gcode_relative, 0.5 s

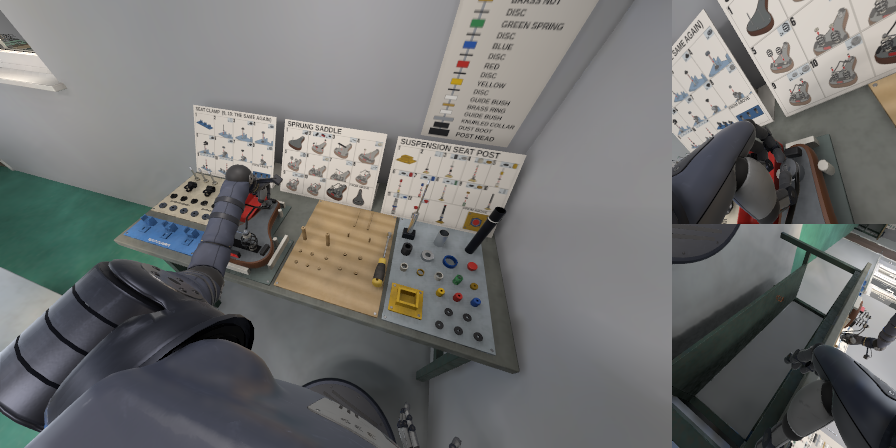R 229 -164 702, 95 -2 -30, -5 98 -22, 96, tips 15 -12 123, 21 106 124, 4 106 125, -13 107 122, -28 104 102. L 516 593 862, 1 -1 -100, -84 -54 0, 4, tips 17 -33 106, 18 -61 108, 6 -44 70, -10 -41 62, -22 -41 55. Head 32 49. Camera 116 41 1450, 56 35 -75, 52 -85 0

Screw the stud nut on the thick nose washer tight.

T2 G91 G1 X-2.7 Y-0.4 Z-0.7 A-0.2 B-0.1 C38.5 S0.8
T2 M100 (thumb) -0.2 -2.7 0.1
T2 M100 (index) 1.3 5.0 0.0
T2 M100 (middle) 0.0 0.0 1.5
T2 M100 (ring) 0.1 0.5 3.9
T2 M100 (little) 0.5 0.5 3.4
